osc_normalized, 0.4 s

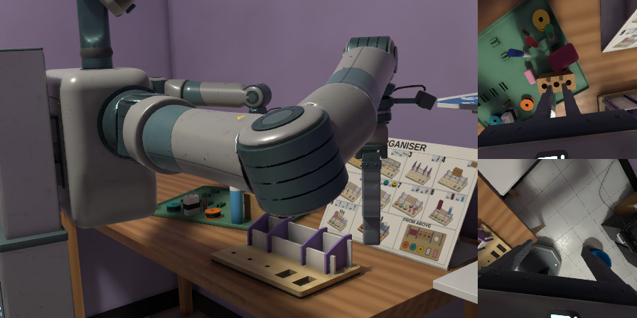R 349 -480 972, 0 0 -100, -63 -78 0, 128. L 596 313 848, 0 -1 -100, 14 -99 1, 24. Base. Camera -253 -1192 1269, 45 87 -20, 88 -47 -4

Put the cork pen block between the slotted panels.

[0.000, 0.000, 0.000, 0.000, 0.000, 0.000, -1.00, 0.002, 0.006, -0.044, 0.000, 0.000, 0.000, 0.63, 0.000, 0.000, 0.000]
